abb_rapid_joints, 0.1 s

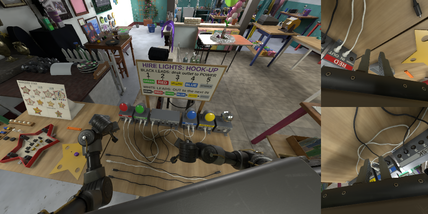R joints 13 35 -61 133 -10 -108 121, 355 -212 117, 46 -23 -86, 70 69 19, 21. L joints 16 -5 7 101 -55 -101 62, 539 225 114, 33 9 -94, -27 96 0, 21. Torso joints 935. Base. Camera 127 -17 769, 65 -14 -75, -21 -98 0
T_ROB_R: MoveAbsJ [13.0,34.6,-60.7,132.5,-10.1,-107.7,121.1], vmax, fine, tool0;
T_ROB_R: g_MoveTo 21.2;
T_ROB_L: MoveAbsJ [16.2,-4.6,7.0,101.1,-54.9,-101.4,61.9], vmax, fine, tool0;
T_ROB_L: g_MoveTo 21.3;
Set_torso [935.1];
Set_base [0.0,0.0,0.0];

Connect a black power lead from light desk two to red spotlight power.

T_ROB_R: MoveAbsJ [9.9,38.6,-60.9,135.1,-10.0,-109.3,129.9], vmax, fine, tool0;
T_ROB_L: MoveAbsJ [13.7,-4.6,6.7,105.2,-53.5,-104.6,67.9], vmax, fine, tool0;
Set_base [0.1,0.0,0.0];
